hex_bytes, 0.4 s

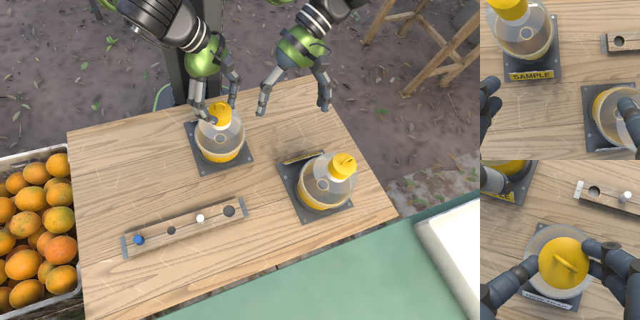R -6 463 343, 26 89 -39, -75 -7 -66, 40, tips 0 -26 143, 12 30 146, -12 31 147. L 143 432 337, 7 91 -40, -98 0 -18, 120, tips 0 69 146, 12 -68 147, -12 -68 147. Camera 635, 7 90 43, 100 -7 0

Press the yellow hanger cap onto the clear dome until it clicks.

7FE7FF7ED800800800CE08008008008008008008008008007FA8047F88008008000B2800800800800800800800800800
